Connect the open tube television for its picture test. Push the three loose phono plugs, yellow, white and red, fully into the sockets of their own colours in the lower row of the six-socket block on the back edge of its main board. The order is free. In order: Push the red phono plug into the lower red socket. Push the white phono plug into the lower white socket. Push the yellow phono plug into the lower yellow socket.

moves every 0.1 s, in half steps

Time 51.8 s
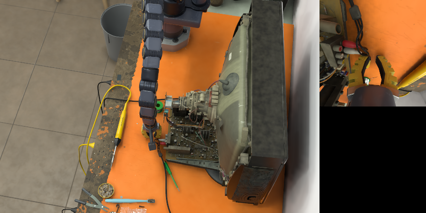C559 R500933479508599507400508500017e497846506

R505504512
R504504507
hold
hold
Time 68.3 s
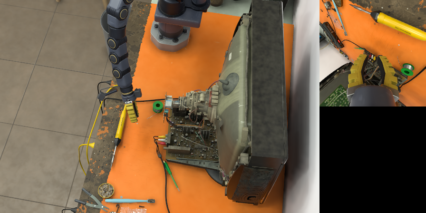C559 R483910484526579444507556583024e469826533

done
